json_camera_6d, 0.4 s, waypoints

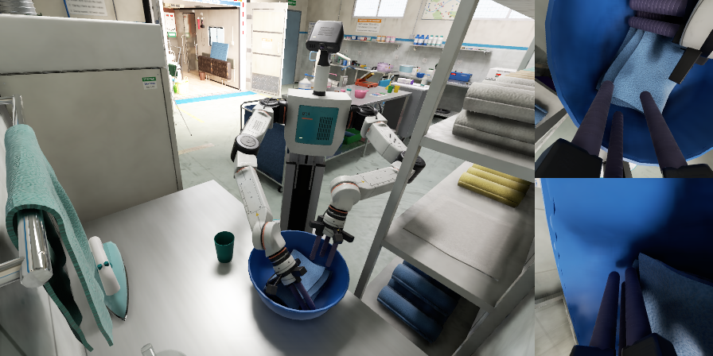R 126 385 762, 53 85 -10, -85 52 -7, 12. L 182 272 863, -27 94 21, -95 -22 -23, 47. Camera 1591, 6 -86 -51
{"right": {"position": [0.126, 0.385, 0.762], "rotation": [0.006, -0.122, -0.993, -0.851, 0.520, -0.069], "gripper": 0.012}, "left": {"position": [0.182, 0.272, 0.863], "rotation": [0.171, 0.260, -0.950, -0.948, -0.218, -0.231], "gripper": 0.047}}

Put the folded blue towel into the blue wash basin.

{"right": {"position": [0.126, 0.385, 0.763], "rotation": [0.006, -0.121, -0.993, -0.851, 0.521, -0.069], "gripper": 0.012}, "left": {"position": [0.180, 0.234, 0.847], "rotation": [0.162, 0.236, -0.958, -0.960, -0.188, -0.208], "gripper": 0.050}}
